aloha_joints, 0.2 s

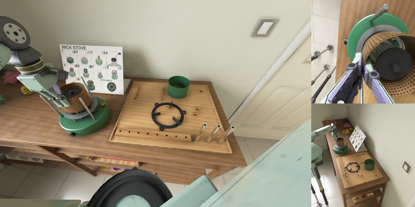R joints -70 109 71 97 68 105 81, 681 147 189, 2 0 -100, 91 -41 2, 3. Torso joints 607. Base. Head -28 46. Camera 227 -38 507, 61 -33 -72, -47 -88 0
[-1.228, 1.902, 1.231, 1.688, 1.195, 1.831, 1.419, 0.02, 0.607, 0.000, 0.000, 0.000, -0.488, 0.804]

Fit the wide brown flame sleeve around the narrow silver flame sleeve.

[-1.232, 1.895, 1.235, 1.699, 1.202, 1.822, 1.416, 0.00, 0.607, 0.000, 0.000, 0.000, -0.488, 0.803]
